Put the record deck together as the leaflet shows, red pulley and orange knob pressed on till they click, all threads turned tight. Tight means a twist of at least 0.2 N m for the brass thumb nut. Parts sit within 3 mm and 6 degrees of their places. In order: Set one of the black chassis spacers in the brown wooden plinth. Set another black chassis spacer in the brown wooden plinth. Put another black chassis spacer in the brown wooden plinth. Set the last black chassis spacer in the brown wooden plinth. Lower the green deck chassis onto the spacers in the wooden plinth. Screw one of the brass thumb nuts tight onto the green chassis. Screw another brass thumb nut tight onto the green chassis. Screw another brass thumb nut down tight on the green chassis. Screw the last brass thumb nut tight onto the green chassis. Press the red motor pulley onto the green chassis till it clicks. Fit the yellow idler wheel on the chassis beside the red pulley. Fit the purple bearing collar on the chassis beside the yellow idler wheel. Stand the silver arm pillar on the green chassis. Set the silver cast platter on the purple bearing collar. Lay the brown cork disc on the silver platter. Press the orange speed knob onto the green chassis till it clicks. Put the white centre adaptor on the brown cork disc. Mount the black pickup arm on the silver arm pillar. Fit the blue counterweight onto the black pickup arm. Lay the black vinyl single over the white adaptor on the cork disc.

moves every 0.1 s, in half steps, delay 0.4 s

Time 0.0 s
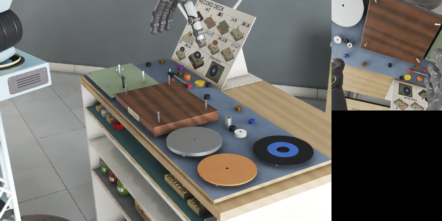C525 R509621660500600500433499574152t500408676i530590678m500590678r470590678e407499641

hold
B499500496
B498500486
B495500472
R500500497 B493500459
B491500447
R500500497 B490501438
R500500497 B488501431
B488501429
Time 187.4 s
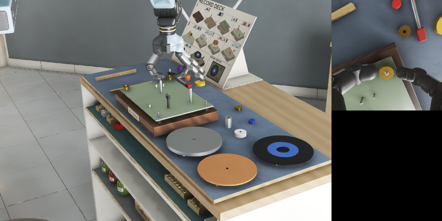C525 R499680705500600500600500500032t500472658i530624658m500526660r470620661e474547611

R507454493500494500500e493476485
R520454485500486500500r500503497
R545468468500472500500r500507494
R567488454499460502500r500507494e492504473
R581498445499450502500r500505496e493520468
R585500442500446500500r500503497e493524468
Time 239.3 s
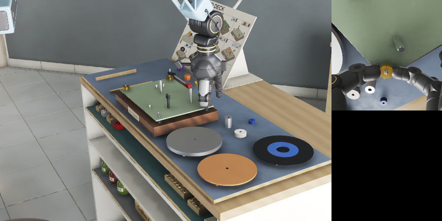C525 R529681647499600500525500597018t500478657i530601674m500518659r470595676e466525600

R500496503498552499500
R500496503500550500500
R500496503500550500500
R499496504500552500500
R499496504500552500500
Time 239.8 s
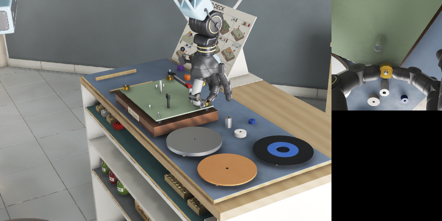C525 R529681647499600500564501577018t500478657i530597676m500518659r470594676e467522605

R499496504500552500500
R499496504498544499500
R499496504498530499500
R499500502500498500500
hold
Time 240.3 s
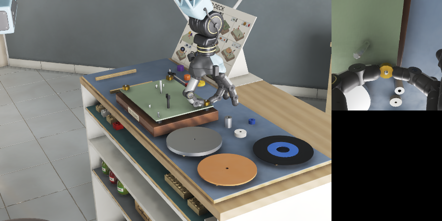C525 R529681646499600500591501542018t500478657i530597676m500519659r470594676e467519611

hold
hold
hold
R500500500
hold
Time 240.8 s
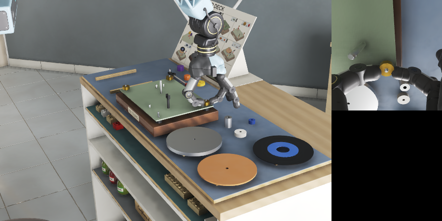C525 R529681645499600500595500531016t500479656i530597676m500518659r470594676e467518613

hold
Rt500518489i500499500m500472482
hold
R500500500
Ri500499500
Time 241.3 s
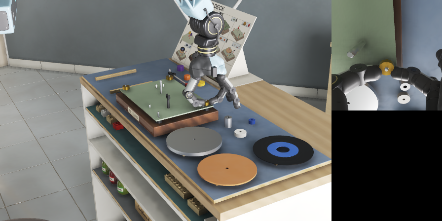C525 R530681645499600500595501531014t500480656i530597676m500517658r470594676e467518613

R499500502
hold
Rt500516491m500475485
R496498509500500500500t500507496m500488494
R495498514t500499500m500499500
R494498515m500499500
Rm500500499
R494500515t500500499m500499499
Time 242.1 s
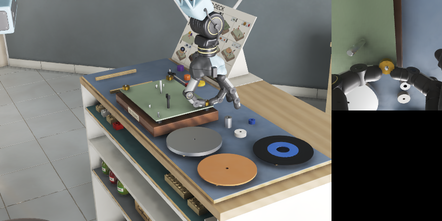C525 R530681644499600500595500531012t500480656i530595676m500516658r470594676e467518612

R495500518t500499499m500500499
R496500517498472499500t500496499i500506497m500503499r500506497
R496500512498434499500t500496500i500517491m500504499r500516491
R498502503499408502500t500497501i500520488m500504500r500517491
R498502499499402502500t500497501i500519488m500502501r500516490e496528450
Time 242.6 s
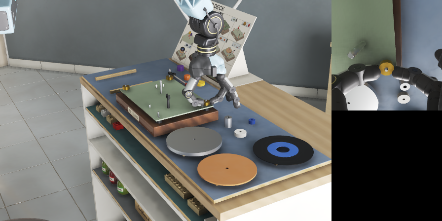C525 R530680645499600500595500531018t500478657i530595676m500519659r470594676e467518613

R500502500500404500500t500498501i500513490r500513491
R499500502500406500500t500502501i500510492r500513490
R500500500500432500500t500502501i500504496m500497501
R502500501500468500500m500496500
Rt500501500m500495500
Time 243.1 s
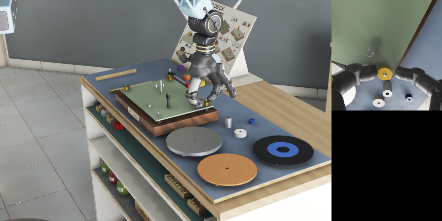C525 R529680648499600500563501578029t500472657i530615665m500524659r470612667e467521608

Rm500495500
Rm500495500
Rt500502499m500499499
Rt500509496i500502498m500489494r500498502
Rt500519490i500499501m500475483r500495505
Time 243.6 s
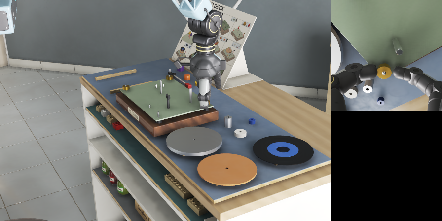C525 R529680648500600500519500598025t500472658i530621660m500520660r470625657e466524602

R500500500500502500500t500527484i500496504m500465472r500492507
R500498500500516500500i500494505m500466474r500492507
R499496502500534500500t500527485i500493505m500464474r500492506
R500496503500546500500t500526485i500492505m500464473r500492506
R499498502500550500500i500494504r500493505e503490517
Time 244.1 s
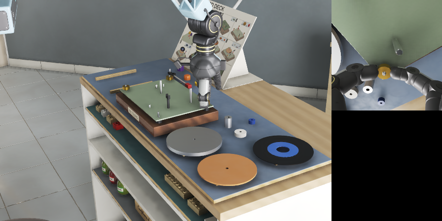C525 R529681648500600500520500598017t500474657i530619662m500515658r470621660e466524602

R499498502500542500500i500493505r500494504
R500500500500486500500i500492504r500497502
Ri500496502r500498501
Rm500464473r500498501
Ri500496502r500498501
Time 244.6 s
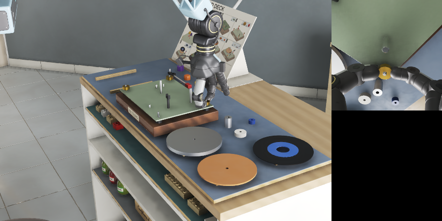C525 R529681647499600500549500587017t500476657i530608670m500516659r470610669e467522605

Rr500497502
Rt500516492i500498501m500476486r500498501
Rt500503499i500503498m500494499r500501500
Rt500499500i500504498m500499500r500502499
Rm500499499
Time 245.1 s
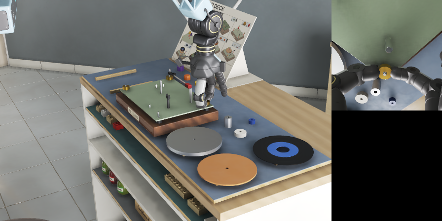C525 R529681647499600500540500592017t500476657i530602673m500516659r470606672e467523604

Rt500500499m500500499
Rt500500499
Rt500497499m500503499
R500500500t500494500i500509494m500509500r500508494
Ri500514490m500510500r500513490
Rt500498500i500515490m500506501r500514490
Rt500502501i500512491r500511491
Rt500503501i500508494m500500501r500507494
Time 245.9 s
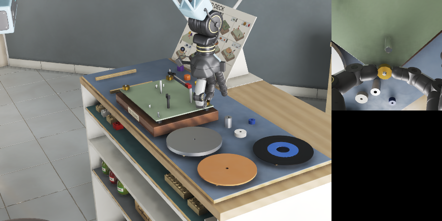C525 R529681647499600500540500591023t500472657i530603673m500518659r470606672e467523604

Ri500505496
Rt500502500m500499500
R500498500i500501499r500501499
hold
R500492500t500498500m500502500
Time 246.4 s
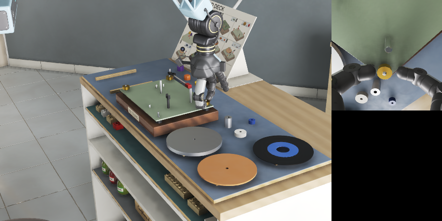C525 R529681647499600500540500591034t500470658i530622660m500527660r470622659e467523604

R497476500i500502498
R497450505500504500500
R495420518500514500500
R488412541500530500500i500503497
R478430570500552500500
R471458592499568502500
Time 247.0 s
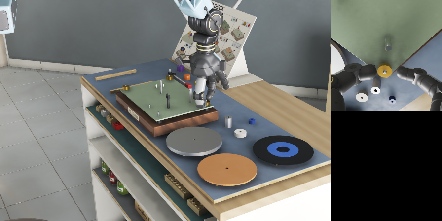C525 R529678647499600500540500591034t500470658i530623659m500527660r470624657e466521604

R470482601499576502500e503464596
R470496601500576500500
R470502598500578500500
R470498601500578500500
R469502606500580500500
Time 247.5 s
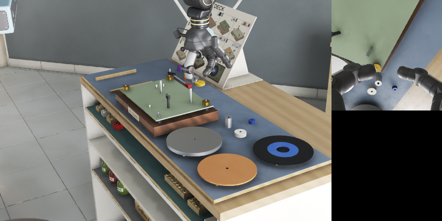C525 R525661661500600500569500572036t500469658i530622659m500528660r470624657e462504616

R467518606500582500500
R468530607501582498500e496512617
R469550606501580498500
R470568601500578500500
R474584589500568500500
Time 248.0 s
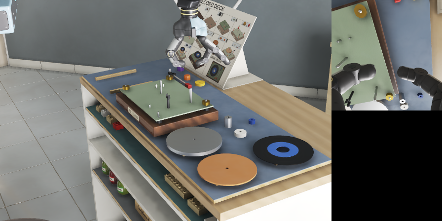C525 R517661687499600499600501509036t500469658i530622659m500528660r470624657e462498644

R481590572501552498500
R486578544501534498500
R495556518501516498500
R499530504
hold
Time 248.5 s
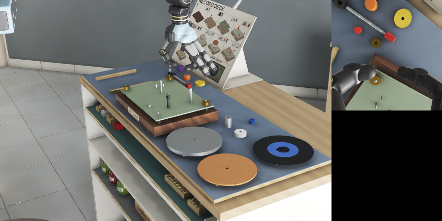C525 R509673712499600499584501446036t500469658i530622659m500528660r470624657e461507675

R501502498
hold
R500500500
hold
hold
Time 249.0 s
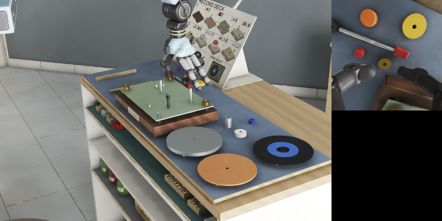C525 R507688720499600500571500430036t500469658i530622659m500528660r470624657e463517685

R498500499
hold
hold
R500500500
hold
R500502500
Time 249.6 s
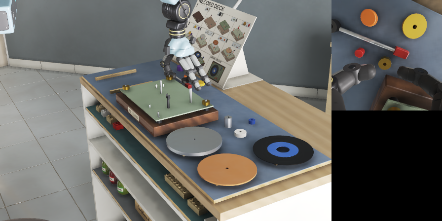C525 R507689720500600500571500430036t500469658i530622659m500528660r470624657e463517685

R498506499
R497512500
R496522502
R496528502
R498526499
R501516498t500502500i500502498m500498500
R500510500t500505500m500495500
R500508500t500505500
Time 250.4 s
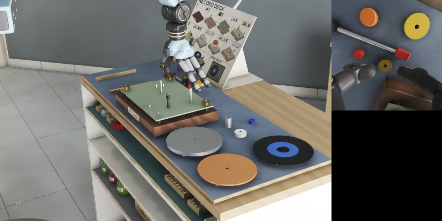C525 R506691720500600500571500430036t500469658i530622659m500528660r470624657e463519685

Rt500504500i500503497m500495500
R500504500t500503500m500495500
Rt500503500m500495500
R500500500t500503500m500495500
R501488498t500504500m500495500
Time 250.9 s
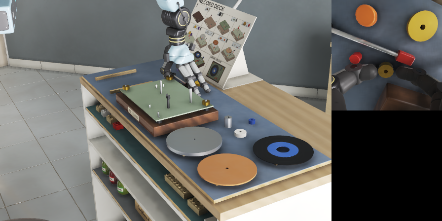C525 R506695720500600500571500430029t500473658i530621660m500525660r470624657e464523686

R501468496498498499500t500499500m500499500
R498434486t500501499i500503497m500497498r500498502e487442476
R493406468500496500500t500503498i500499501m500494497r500494505e482416456
R489392433499492502500t500505497i500495504m500493496r500493506e479400433
R482390404499486502500i500493506r500492506
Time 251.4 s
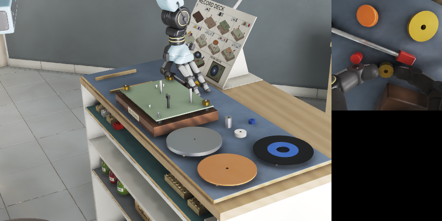C525 R506695720499600500571500430021t500475658i530621660m500519660r470624657e464522686

R478396379500482503500t500505498i500492506m500492497r500492506
R474406364500480503500i500493505r500492506
R472434353499480502500r500492505
R472462353499478502500i500499501r500492505
R474484354499478502500r500492505e488472386
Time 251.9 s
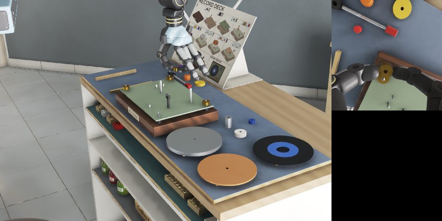C525 R504672708500600499576499435020t500475657i530616664m500518659r470617663e458500674

R474494354500480503500r500492505e489482387
R472502353500480503500r500492504e489490391
R474506357499480502500e488496396
R475520365499480502500
R477540376499484502500r500497501
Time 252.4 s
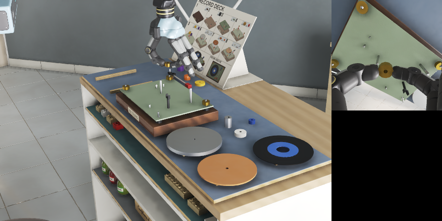C525 R498657672501600500587499450019t500475657i530607671m500518660r470605671e452483646

R483562402499488502500
R489572433497490500500
R495560465
R499540487
R498518499500500500500
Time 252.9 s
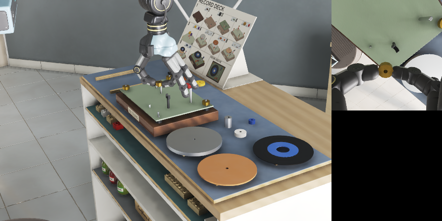C525 R491661635499600500594500466019t500475657i530608670m500518660r470596675e450484619

hold
R500500500
hold
hold
hold
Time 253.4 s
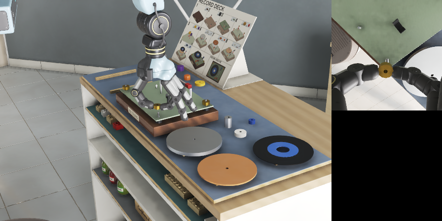C525 R490674626499600499596501471019t500475657i530608670m500518660r470595676e456493615

R501500498
R503504500
R503506500501498498500
R503508500
R501508498
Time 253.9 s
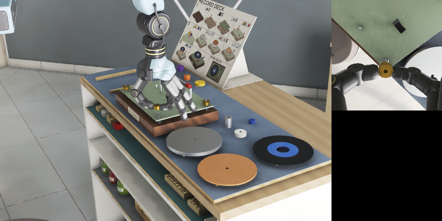C525 R490674626499600499596501470019t500475657i530608670m500518660r470595676e456494615

R500508500
R500510500
R500510500
R500512500
R500512500
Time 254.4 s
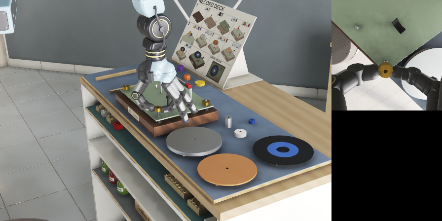C525 R490676625500600500596500471019t500475657i530608670m500518660r470595676e457495615

R500512500
R500510500
R500510500
R500510500
R500500500
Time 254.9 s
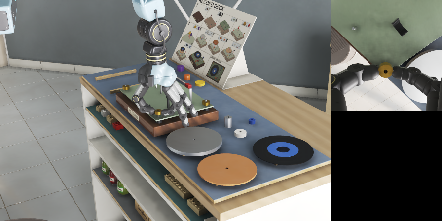C525 R490679626500600500596500471019t500475657i530608670m500518660r470595676e459497616

hold
hold
hold
hold
hold
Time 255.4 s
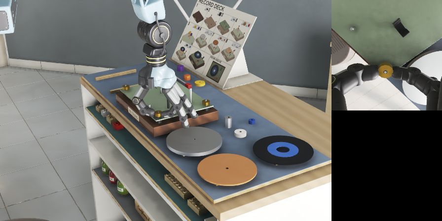C525 R490680626500600500596500471019t500475657i530608670m500518660r470595676e459499616

hold
Rt500502499m500496498
Rt500499500m500499500
R500500503m500501500
R499498504t500501500m500499500
R499498504
R499498504500508500500t500502500i500515488r500530481
R499500502500546500500t500505499m500494497r500526484
R500500500500586500500t500507498i500506495m500490495r500511493
R500500500500608500500t500507497i500493505m500489494r500494504
R500498500500612500500t500504498i500494504m500492496r500495504
R501498498498612499500t500501499i500501499m500498499r500502499
